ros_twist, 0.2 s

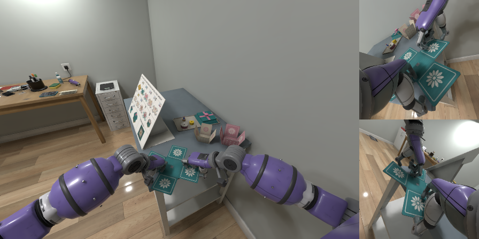R 459 -195 4, 12 9 -99, 78 61 15, 35, tips 14 12 110, 15 80 110, 6 44 74, -10 40 66. L 491 -39 2, -7 10 -99, -59 80 12, 32, tips 16 -14 110, 16 -78 109, 6 -44 74, -10 -40 66. Base. Camera 169 -29 544, 76 -27 -60, -34 -94 0

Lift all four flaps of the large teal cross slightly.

right_twist: {linear: {x: 0.008, y: 0.011, z: 0.069}, angular: {x: 0.00, y: 0.00, z: 0.00}}
right_gripper: {position: 0.033}
right_thumb: {thumb_x: 0.000, thumb_y: 0.000, thumb_z: 0.000}
right_index: {index_x: 0.000, index_y: 0.000, index_z: 0.000}
right_middle: {middle_x: 0.000, middle_y: 0.000, middle_z: 0.000}
right_ring: {ring_x: 0.000, ring_y: 0.000, ring_z: 0.000}
left_twist: {linear: {x: 0.000, y: 0.000, z: 0.000}, angular: {x: 0.00, y: 0.00, z: 0.00}}
left_gripper: {position: 0.034}
left_thumb: {thumb_x: 0.000, thumb_y: 0.000, thumb_z: 0.000}
left_index: {index_x: -0.001, index_y: -0.008, index_z: 0.004}
left_middle: {middle_x: 0.000, middle_y: 0.000, middle_z: 0.000}
left_ring: {ring_x: 0.000, ring_y: 0.000, ring_z: 0.000}
cmd_vel: {linear: {x: 0.000, y: 0.000}, angular: {z: 0.00}}
